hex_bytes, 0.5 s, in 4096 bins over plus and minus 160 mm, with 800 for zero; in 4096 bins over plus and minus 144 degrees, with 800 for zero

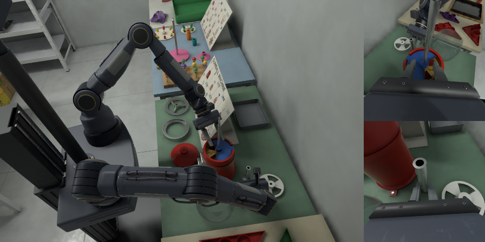R 186 1000 511, -8 64 76, 100 0 10, 16. L 62 847 613, 35 64 -68, -89 0 -47, 45. Base. Camera 1050, -8 75 65, 99 10 0

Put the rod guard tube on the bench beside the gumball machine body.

7B080F843800800800FFF79A7F893E800800800963800800800
